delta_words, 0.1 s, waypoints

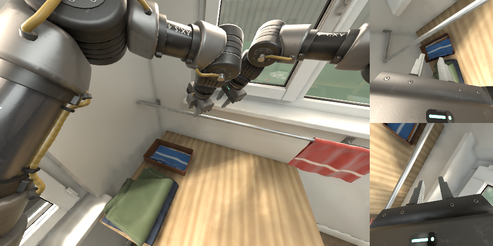R 174 290 519, -17 88 44, -43 -47 77, 36. L 37 290 443, -16 88 44, 43 47 -77, 33. Base. Head 3 39. Camera 745, 0 63 78, 100 0 0

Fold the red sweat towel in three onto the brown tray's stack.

R right 1 tipaway 0 L right 2 near 1 tipaway 0 B518498353 E499500
